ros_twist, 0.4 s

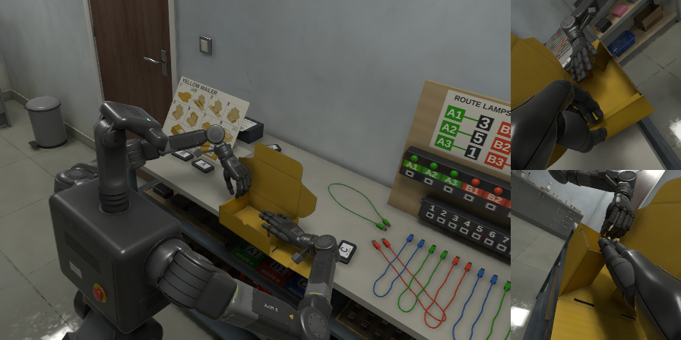R 499 -118 856, -3 58 -82, 20 80 56, 28, tips 50 106 74, 27 144 97, 4 154 102, -17 142 101, -40 122 86. L 533 90 937, 1 -8 -100, 4 100 -8, 13, tips 15 -32 124, 21 -61 125, 4 -59 122, -13 -62 122, -27 -65 109. Base. Camera -365 -675 1805, 67 51 -54, 64 -77 7

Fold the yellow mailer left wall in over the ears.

right_twist: {linear: {x: 0.000, y: 0.000, z: 0.000}, angular: {x: 0.00, y: 0.00, z: 0.00}}
right_gripper: {position: 0.030}
right_thumb: {thumb_x: 0.003, thumb_y: -0.002, thumb_z: -0.001}
right_index: {index_x: 0.000, index_y: 0.000, index_z: 0.000}
right_middle: {middle_x: 0.000, middle_y: 0.000, middle_z: 0.000}
right_ring: {ring_x: 0.000, ring_y: 0.000, ring_z: 0.000}
right_little: {little_x: 0.000, little_y: 0.000, little_z: 0.000}
left_twist: {linear: {x: 0.000, y: -0.006, z: 0.017}, angular: {x: 0.00, y: -0.02, z: 0.00}}
left_gripper: {position: 0.018}
left_thumb: {thumb_x: 0.000, thumb_y: 0.000, thumb_z: 0.000}
left_index: {index_x: 0.003, index_y: -0.001, index_z: 0.002}
left_middle: {middle_x: 0.001, middle_y: -0.009, middle_z: 0.003}
left_ring: {ring_x: 0.000, ring_y: -0.003, ring_z: 0.000}
left_little: {little_x: 0.000, little_y: 0.000, little_z: 0.000}
cmd_vel: {linear: {x: 0.000, y: 0.000}, angular: {z: 0.000}}
